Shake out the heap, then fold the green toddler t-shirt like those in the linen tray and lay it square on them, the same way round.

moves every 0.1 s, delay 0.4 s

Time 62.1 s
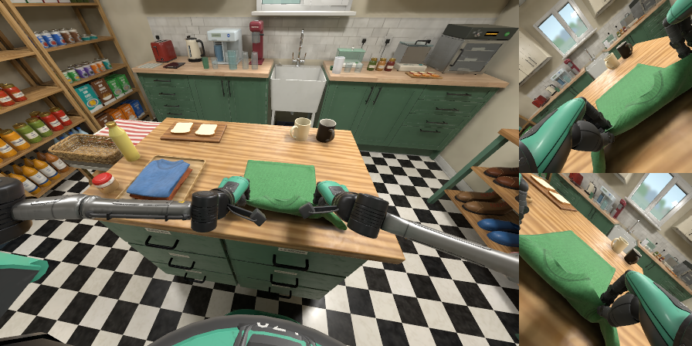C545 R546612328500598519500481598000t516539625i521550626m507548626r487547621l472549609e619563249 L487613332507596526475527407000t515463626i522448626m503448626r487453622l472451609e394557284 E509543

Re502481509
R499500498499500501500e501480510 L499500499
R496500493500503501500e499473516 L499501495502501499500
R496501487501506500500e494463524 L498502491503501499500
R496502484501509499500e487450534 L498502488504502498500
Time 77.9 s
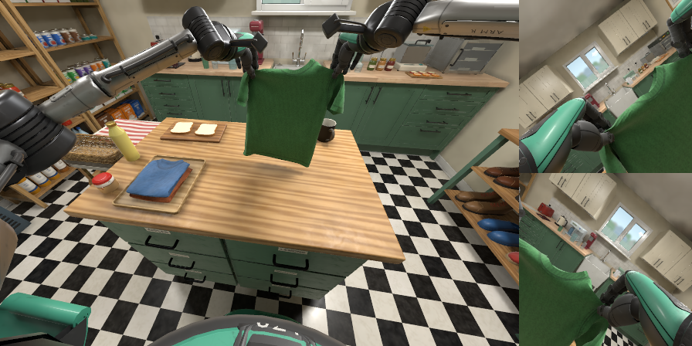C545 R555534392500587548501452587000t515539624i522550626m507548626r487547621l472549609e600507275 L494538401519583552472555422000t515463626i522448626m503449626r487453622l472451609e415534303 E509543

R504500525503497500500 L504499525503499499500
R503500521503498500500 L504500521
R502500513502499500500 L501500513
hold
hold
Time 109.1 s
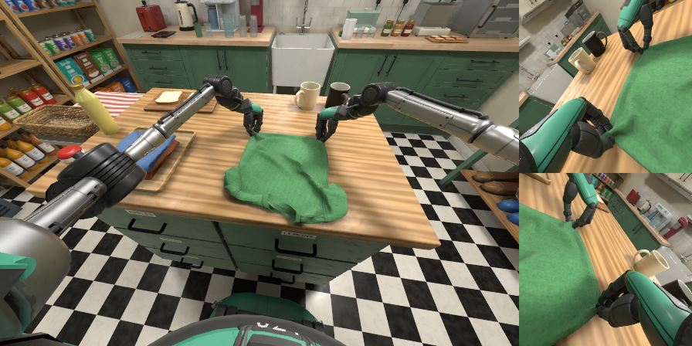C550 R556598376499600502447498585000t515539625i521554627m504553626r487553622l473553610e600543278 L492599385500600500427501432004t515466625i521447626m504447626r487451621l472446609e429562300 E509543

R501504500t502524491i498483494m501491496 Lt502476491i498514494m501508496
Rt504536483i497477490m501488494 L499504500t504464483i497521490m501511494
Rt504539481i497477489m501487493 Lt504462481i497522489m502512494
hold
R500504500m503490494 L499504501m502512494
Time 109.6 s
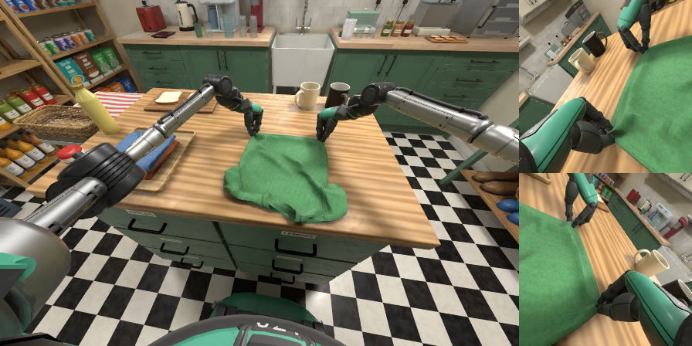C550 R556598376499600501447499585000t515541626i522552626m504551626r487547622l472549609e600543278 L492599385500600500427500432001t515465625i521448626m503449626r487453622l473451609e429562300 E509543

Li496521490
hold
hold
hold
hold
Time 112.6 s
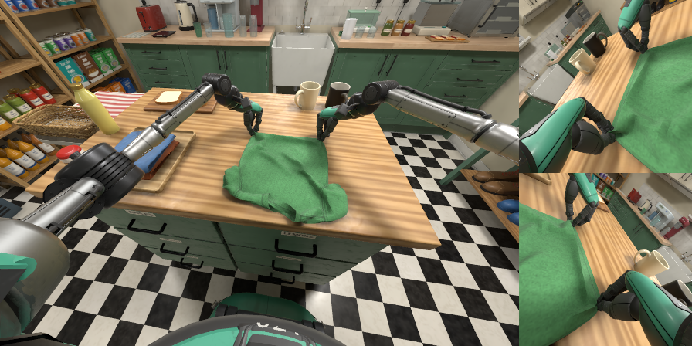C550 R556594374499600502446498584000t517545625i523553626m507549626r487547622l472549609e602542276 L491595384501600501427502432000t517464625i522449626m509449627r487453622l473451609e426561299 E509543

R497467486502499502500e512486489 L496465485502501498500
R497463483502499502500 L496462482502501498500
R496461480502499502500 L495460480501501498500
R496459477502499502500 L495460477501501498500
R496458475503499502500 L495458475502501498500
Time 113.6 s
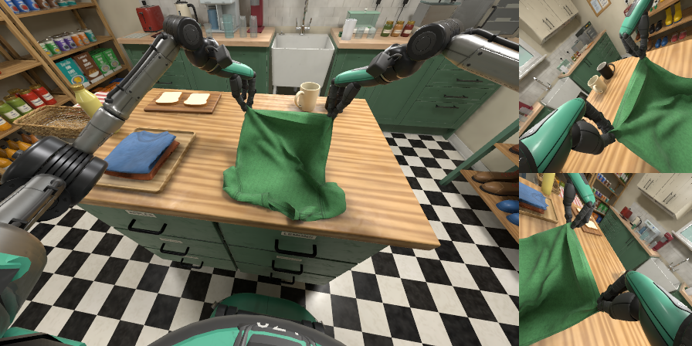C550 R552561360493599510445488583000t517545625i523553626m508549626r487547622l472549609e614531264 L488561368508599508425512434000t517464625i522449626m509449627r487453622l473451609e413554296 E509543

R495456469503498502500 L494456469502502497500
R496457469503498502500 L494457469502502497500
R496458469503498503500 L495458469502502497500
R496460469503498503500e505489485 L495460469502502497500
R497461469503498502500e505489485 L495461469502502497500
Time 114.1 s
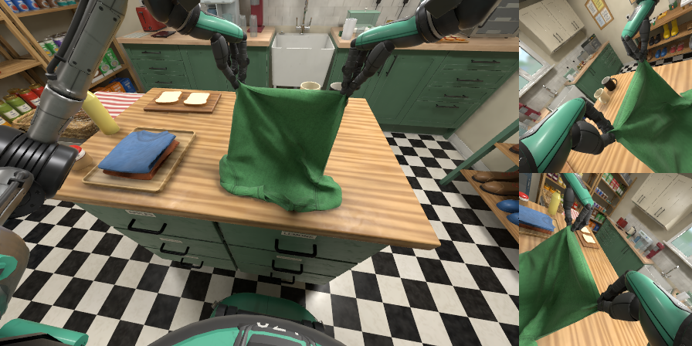C550 R550538344490598515444482581000t517545625i523553626m508549626r487547622l472549609e619524256 L486538353514598512425518437000t517464625i522449626m509449627r487453622l473451609e407547295 E509543

R497463470503498502500e503489488 L495463469502501497500
R497466471502499502500e502492491 L495466470502501497500
R496466473502499503500e502492491 L495466473502502497500
R497469474502499502500e501491492 L496469474501502497500
R497471476502498502500 L496471476501502497500
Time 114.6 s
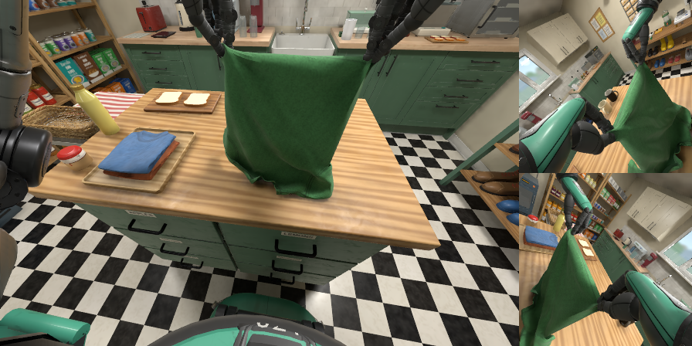C550 R548517329485597521442475578000t517545625i523553626m508549626r487547622l472549609e622519249 L484517337520597516424525440000t517464625i522449626m509449627r487453622l473451609e405540295 E509543

R497473478503497502500 L496473477502503497500
R498477480503497503500 L496477480502503497500t502463482
R498480482503497503500 L497479481502503497500
R498482484502497502500 L498482484502502497500
R499485487502498501500 L498485487501502498500
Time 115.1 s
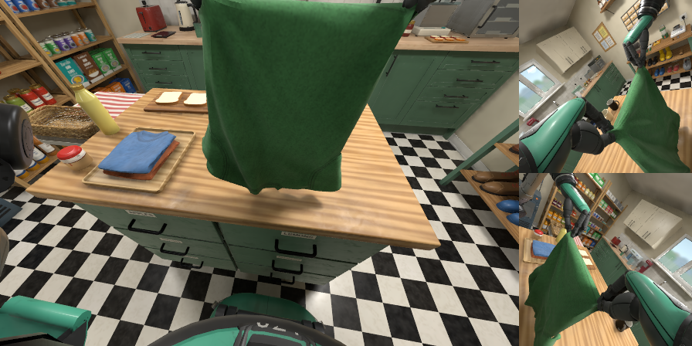C550 R546500314480595525441468574000t517545625i523553626m508549626r487547622l472549609e623515245 L482500323526595519424532443000t517464625i522449626m509449627r487453622l473451609e405533295 E509543

R499490492501499501500 L498491492
L499497497500501499500
hold
R500500500 L500500501500500500500
hold
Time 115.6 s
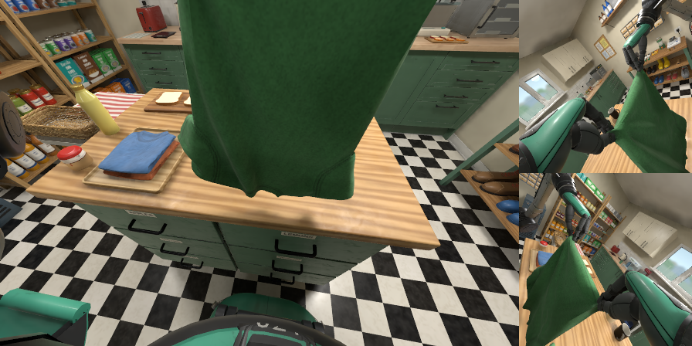C550 R545492307476593528440463571000t517545625i523553626m508549626r487547622l472549609e623514243 L481492316530593520423537447000t517464625i522449626m509449627r487453622l473451609e406529295 E509543

hold
hold
hold
hold
hold
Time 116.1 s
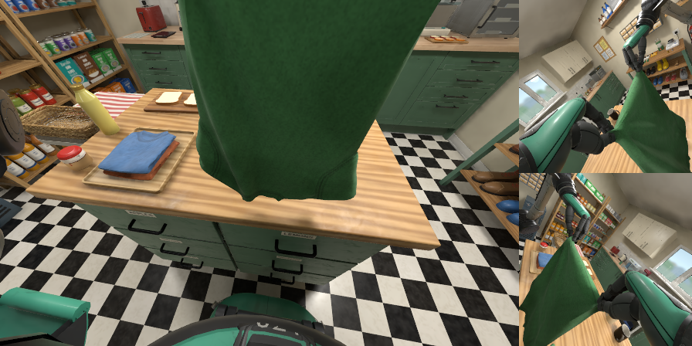C550 R545492307476593528440463571000t517545625i523553626m508549626r487547622l472549609e623514243 L481492315531593520423537447000t517464625i522449626m509449627r487453622l473451609e406529295 E509543

hold
hold
hold
hold
hold
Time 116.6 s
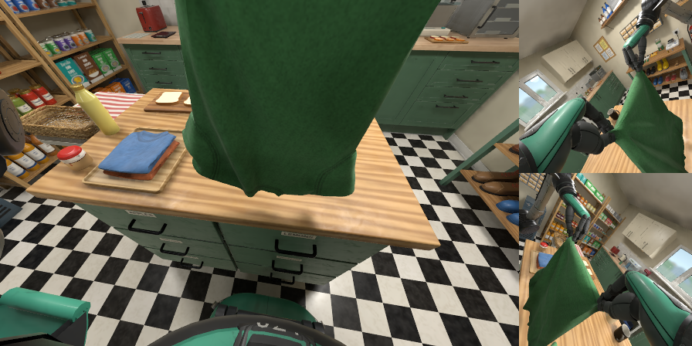C550 R545492307476593528440463571000t517545625i523553626m508549626r487547622l472549609e623514243 L481492315531593520423537447000t517464625i522449626m509449627r487453622l473451609e406529295 E509543

hold
hold
hold
hold
hold
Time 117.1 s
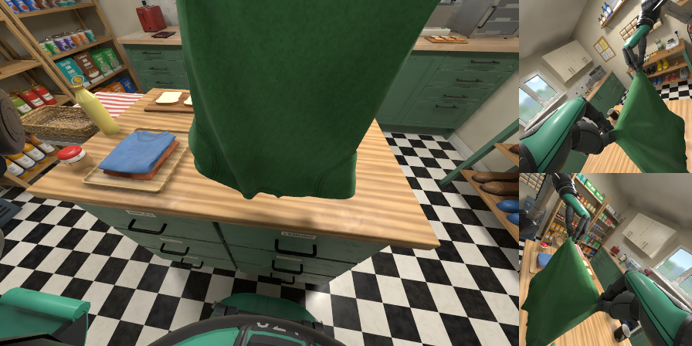C550 R545492307476593528440463571000t517545625i523553626m508549626r487547622l472549609e623514243 L481492315531593520423537447000t517464625i522449626m509449627r487453622l473451609e406529295 E509543

hold
hold
hold
hold
hold
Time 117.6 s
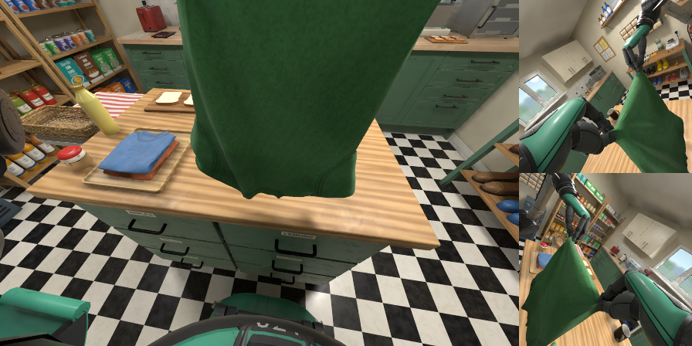C550 R545492307476593528440463571000t517545625i523553626m508549626r487547622l472549609e623514243 L481492315531593520423537447000t517464625i522449626m509449627r487453622l473451609e406529295 E509543

R501487503 L501487503
R502474507501500501500 L501474506501500500500
R502469511 L502470509
R501481508 L501481507
R498521487e510510482 L498521487
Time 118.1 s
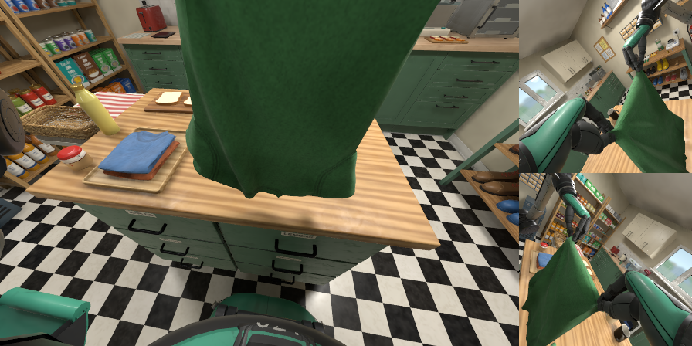C550 R545492307476593528440463571000t517545625i523553626m508549626r487547622l472549609e623513244 L481491316531593520423537447000t517464625i522449626m509449627r487453622l473451609e406528296 E509543

R495561465 L494560466
R495557465 L495557466
R497522484 L498522484
R503475518 L502475518
R507441548e475466548 L507441547
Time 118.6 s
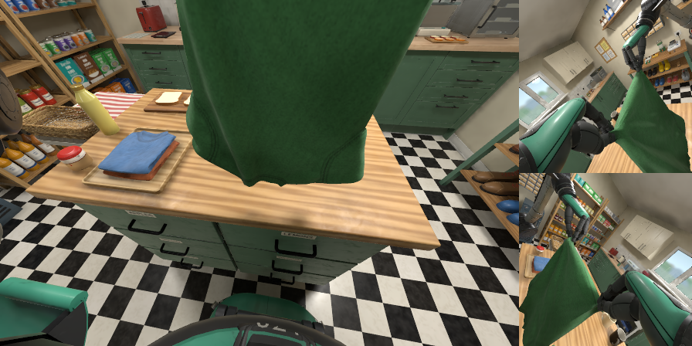C550 R545489306475593528440462571000t517545625i523553626m508549626r487547622l472549609e624515239 L481489315531593521423537448000t517464625i522449626m509449627r487453622l473451609e404530294 E509543

R507440550 L508440549
R503468528 L505468527
R499508492 L499508492
R494545459 L493545460
R493564446 L491564447
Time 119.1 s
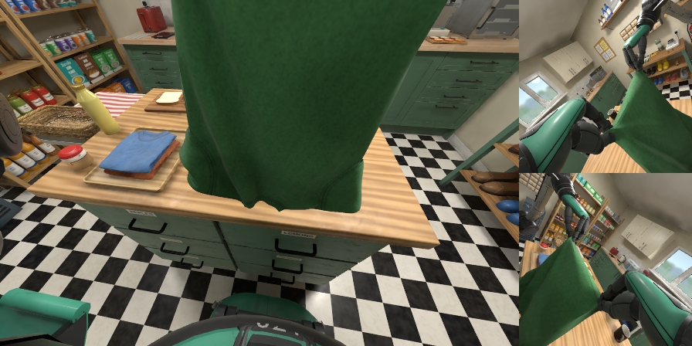C550 R546484311475593528440462570000t517545625i523553626m508549626r487547622l472549609e619509249 L481484320531593521423537448000t517464625i522449626m509449627r487453622l473451609e411521298 E509543

R495546463 L495546463
R499511492 L499511492
R504467527499499500500e488481526 L504467528
R507437552e473464549 L507437551
R506444545 L508444544
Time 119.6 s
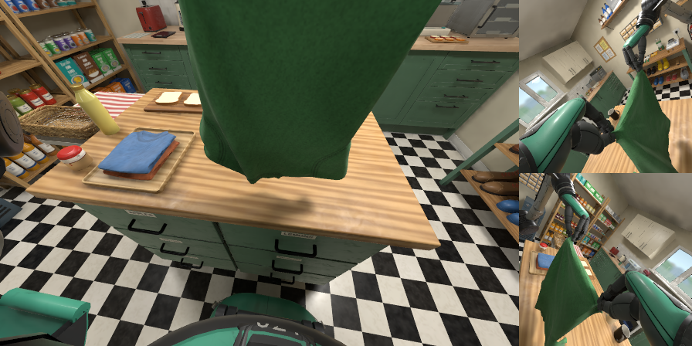C550 R544498301475592529440462570000t517545625i523553626m508549626r487547622l472549609e626519237 L480498310531593522424538448000t518464625i522449626m509449627r487453622l473451609e401535292 E509543

R502474521 L504474520
R498516484 L497516485
R494553455 L492552455e463542483
R494560452 L493559453e460544478
R496535472 L496535472
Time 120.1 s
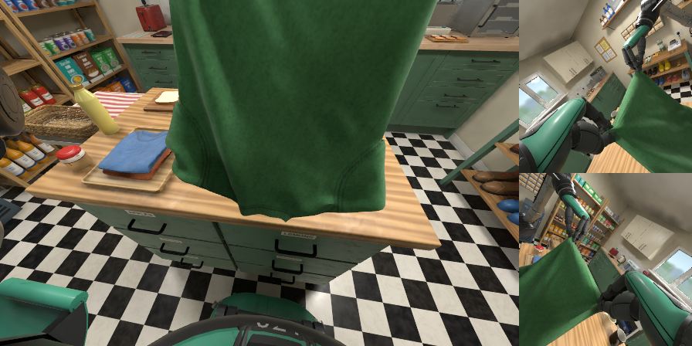C550 R546480315475593527439463570000t517545625i523553626m508549626r487547622l472549609e617507250 L482480323530593520423536448000t518464625i522449626m509449627r487453622l473451609e412519297 E509543

R499504497 L500504497
R502483514 L502484514
R503478517 L503479517
R502484511 L502484511
R500492504 L501491504
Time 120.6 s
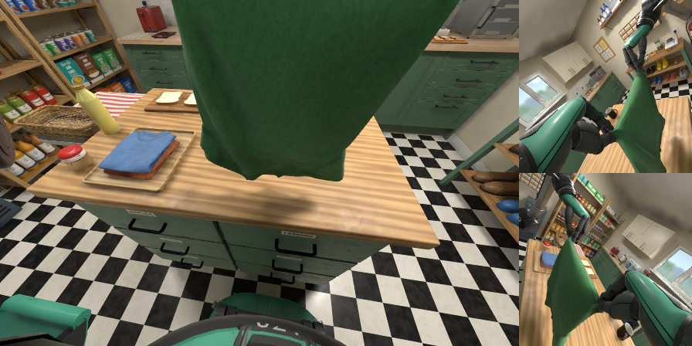C549 R544498301475592529440462570000t517545625i523553626m507549626r487547622l472549609e626518238 L480498310531592522424538448000t518464625i522449626m509449627r487453622l473451609e401533293 E509543

hold
hold
hold
hold
hold
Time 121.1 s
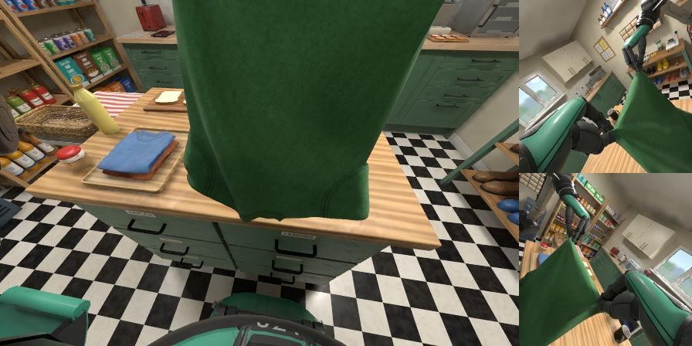C550 R545491306475593528440462570000t517545625i523553626m507549626r487547622l472549609e623514243 L481491315531593521423537448000t518464625i522449626m509449627r487453622l473451609e405528295 E509543

hold
L499499498
hold
hold
hold
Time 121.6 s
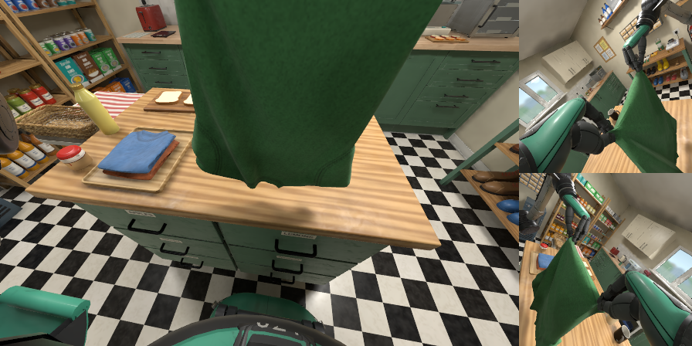C550 R545491306475593528440462570000t517545625i523553626m507549626r487547622l472549609e623514243 L481491315531593521423537448000t518464625i522449626m509449627r487453622l473451609e405528294 E509543

hold
hold
hold
hold
hold
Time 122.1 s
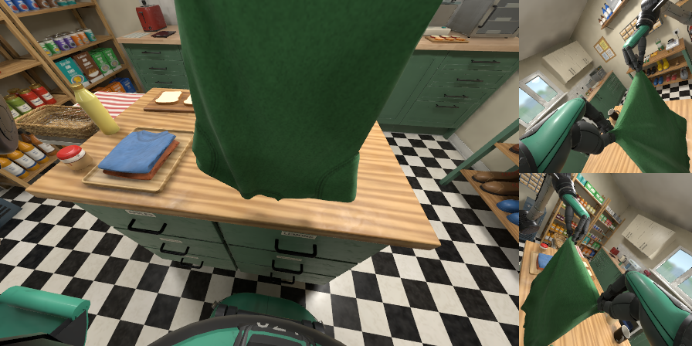C550 R545491306475593528440462570000t517545625i523553626m507549626r487547622l472549609e623514243 L480491314531593521423537448000t518464625i522449626m509449627r487453622l473451609e405528294 E509543

hold
hold
hold
hold
hold
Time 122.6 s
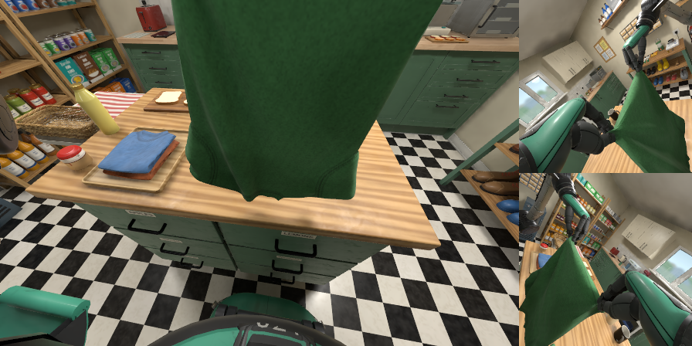C550 R545491306475593528440462570000t517545625i523553626m507549626r487547622l472549609e623514243 L480491314531593521423537448000t518464625i522449626m509449627r487453622l473451609e405528294 E509543

hold
hold
hold
hold
hold
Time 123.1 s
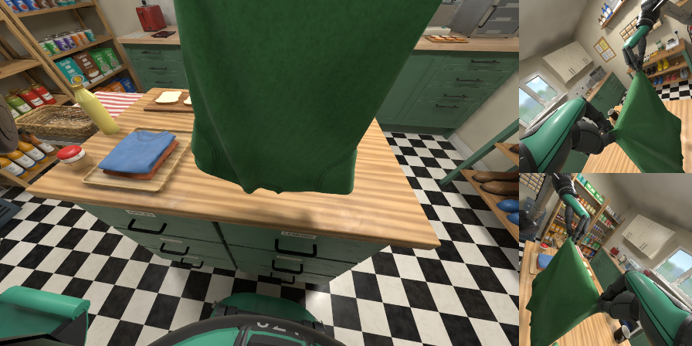C550 R545491306475593528440462570000t517545625i523553626m507549626r487547622l472549609e623514243 L480491314531593521423537448000t518464625i522449626m509449627r487453622l473451609e405528294 E509543

hold
hold
hold
hold
hold
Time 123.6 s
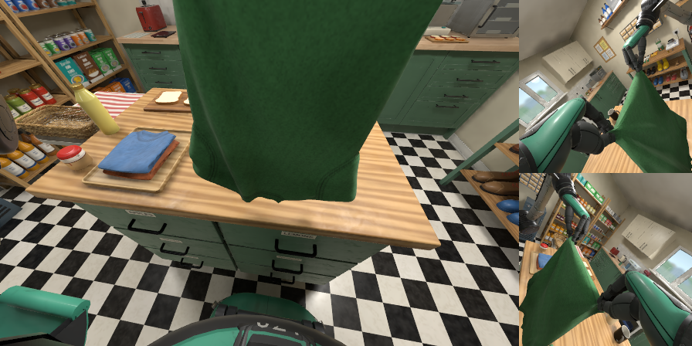C550 R545491306475593528440462570000t517545625i523553626m507549626r487547622l472549609e623514243 L480491314531593521423537448000t518464625i522449626m509449627r487453622l473451609e405528294 E509543

hold
hold
hold
hold
hold
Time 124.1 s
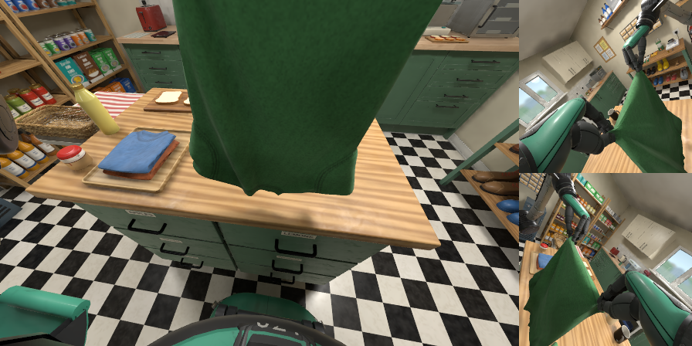C550 R545491306475593528440462570000t517545625i523553626m507549626r487547622l472549609e623514243 L480491314531593521423537448000t518464625i522449626m509449627r487453622l473451609e405528294 E509543

hold
hold
hold
hold
hold
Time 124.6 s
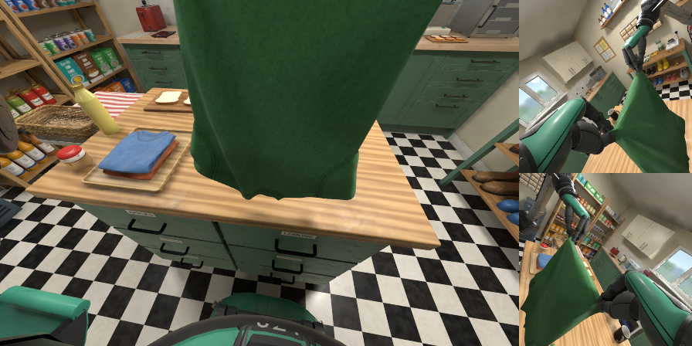C550 R545491306475593528440462570000t517545625i523553626m507549626r487547622l472549609e623514243 L480491314531593521423537448000t518464625i522449626m509449627r487453622l473451609e405528294 E509543

hold
hold
R502500511500501500500 L502499511
R503500522 L504500522500499500500
R504500529500501500500e495497511 L505501529
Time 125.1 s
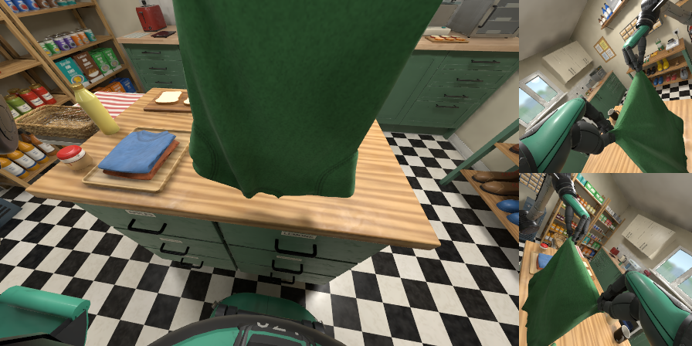C550 R545491306475593528440462570000t517545625i523553626m507549626r487547622l472549609e623514243 L480491314531593521423537448000t518464625i522449626m509449627r487453622l473451609e405528294 E509543

R504501530500501500500e494495511 L505501530500498500500
R505500530500502500500 L505500530
R504501530500502500500 L505500530500498499500
R504501531501502500500 L504502531500498499500
R505502533501502500500 L505502533501498500500
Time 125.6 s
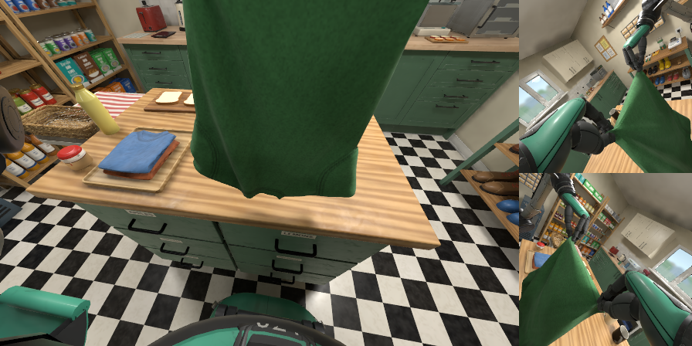C550 R546491314476593528440463571000t517545625i523553626m507549626r487547622l472549609e621513247 L482491323530593521424537447000t518464625i522449626m509449627r487453622l473451609e407528296 E509543

R505503534501502500500 L505502535501498500500
R505503535500502500500 L506502535500498500500
R505502536500502500500 L506503536500498500500
R505502537501502500500e488497516 L506503536501498500500
R505504540501503500500e486495517 L506504540501497500500
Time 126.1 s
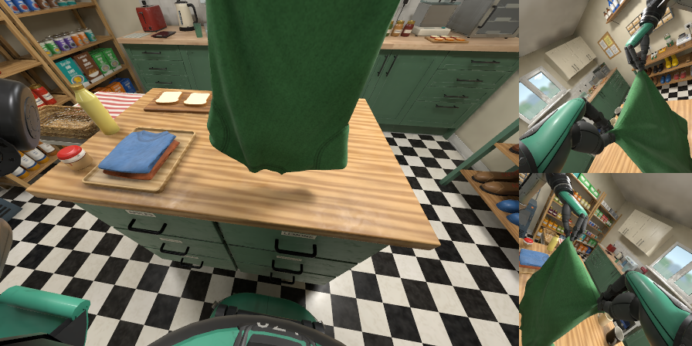C550 R548492331477593529443463573000t517545625i523553626m507549626r487547622l472549609e617513255 L484492339530593522426537445000t518464625i522449626m509449627r487453622l473451609e412528299 E509543

R506504543501503500500e483496520 L506504543
R507505547500503500500e479496522 L507504548501497500500
R507506550 L508506551
R507507550501503500500 L508507550501497499500
R506509547 L507509546501497499500
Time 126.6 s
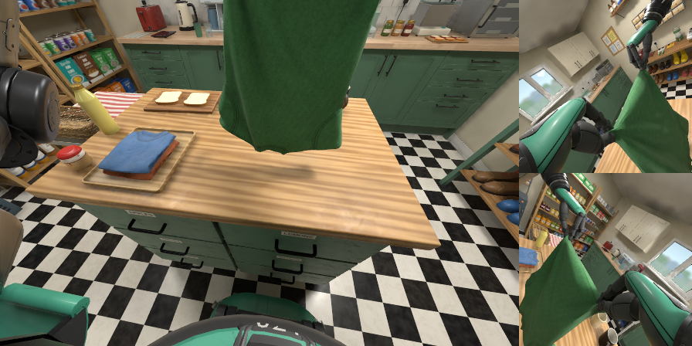C550 R551494351478593530445463575000t517545625i523553626m507549626r487547622l472549609e609511265 L487494359529593523428537442000t517464625i522449626m509449627r487453622l473451609e420526303 E509543

R505510537501503500500 L505510536501497500500
R504512526501503500500 L504512525501497500500
R502518509500503499500 L502518509500498501500
R499526494 L500526494499499501500
R497532481498500498500e529517483 L497532482499499502500
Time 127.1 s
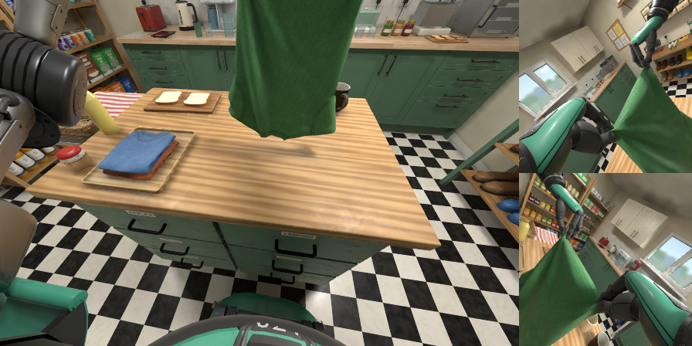C550 R554498375479593530448463577000t517545625i523553627m507549626r487547622l472549609e595509277 L490498383528593524430537439000t517464625i522449626m509449627r487453622l473451609e433520305 E509543

R497535474497500498500 L496535475498500502500
R496534470497499498500 L496534471497501503500e471528492
R495532469497499499500 L496532469497501503500
R495530469496499499500 L496530469497501503500
R496529469496499498500 L496530468497501502500
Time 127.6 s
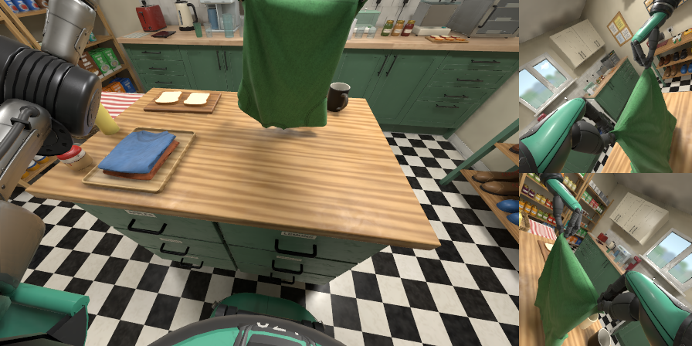C550 R554512374482594529449467579000t517545625i523553627m507549626r487547622l472549609e603516273 L490512382525594523431534437000t517464625i522449626m509449627r487453622l473451609e426531305 E509543

R496529469496499498500 L495529469497502503500
R495530470496498498500 L495529470497502503500
R496529471496498498500e514508481 L496529471496502503500
R496529472496499498500e513507481 L496529471
R496528472497499498500e511505482 L496529472497501503500
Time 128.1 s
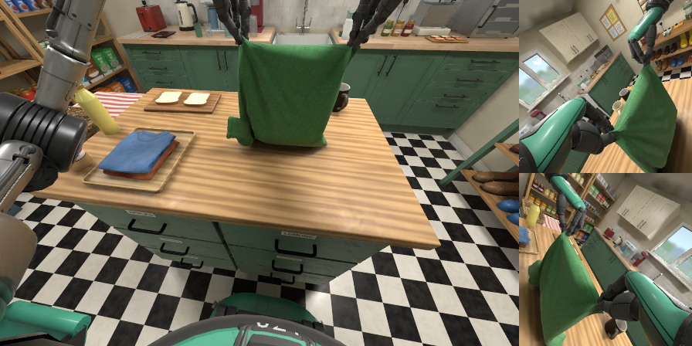C550 R552529358485596524447472580000t517545625i523553627m507549626r487547622l472549609e615523263 L488529367521596519428528436000t517464625i522449626m509449627r487453622l473451609e413543299 E509543

R495528472497499498500 L496528473497501503500
R496526473497498498500 L496527473497502503500
R496527473496498499500 L497527473497502502500
R496526474497499499500 L497526474497501502500
R496526475497499498500 L497525475498501503500
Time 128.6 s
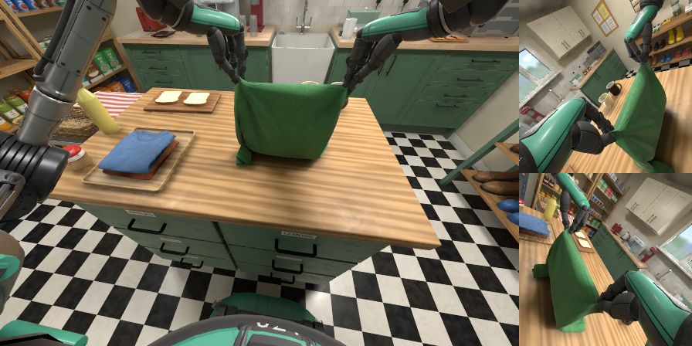C550 R550542345488597519445478580000t517545625i523553627m507549626r487547622l472549609e621527253 L486542353517597515426523437000t517464625i522449626m509449627r487453622l473451609e404550291 E509543

R497524475497499498500 L496524476498501503500
R497523475497499498500 L496523476498502503500
R496522476497499498500 L497523477497502502500
R496522477497498498500 L497522477497501502500
R497521478497498499500 L497521478498501502500
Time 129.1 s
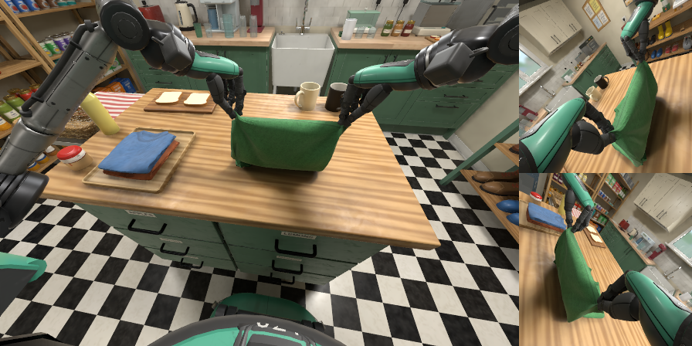C550 R548556332491599514443483580000t517545625i523553627m507549626r487547622l472549609e625531245 L484556340513599511424517437000t517464625i522449626m509449627r487453622l473451609e396555283 E509543

R497520479497499499500 L497520479498501503500
R497519479497499498500 L497519479
R497517481498499498500 L498518481498501502500
R498511488 L498511488
hold
